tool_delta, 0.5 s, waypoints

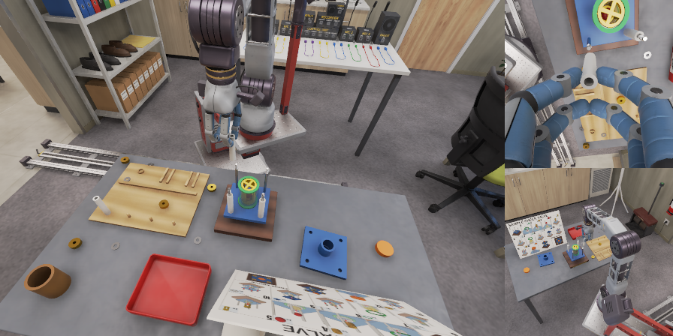R -54 363 441, 0 100 0, -30 0 -95, 11, tips 18 -12 147, 18 14 146, -18 7 144, -18 -7 144. Base. Camera 1422, 3 73 68, 100 -4 0

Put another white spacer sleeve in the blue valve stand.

R509499508500500500489t500507498i500491497m500498499r500502499 B500500500
